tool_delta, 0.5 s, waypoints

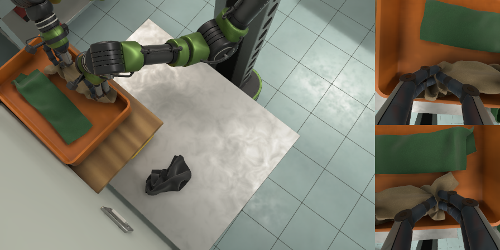R -395 920 476, -17 97 -19, -75 0 66, 0, tips 0 -8 144, 12 9 147, -12 6 145. L -283 921 378, -16 97 -19, -75 0 66, 0, tips 0 5 143, 12 -5 147, -12 -8 144. Base. Camera 2141, 0 96 28, 100 0 0

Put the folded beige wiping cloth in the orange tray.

R517503521500490500500t500523487i500480490m500482491 L517502520500490500500t500480488i500521490m500514493 B500500500
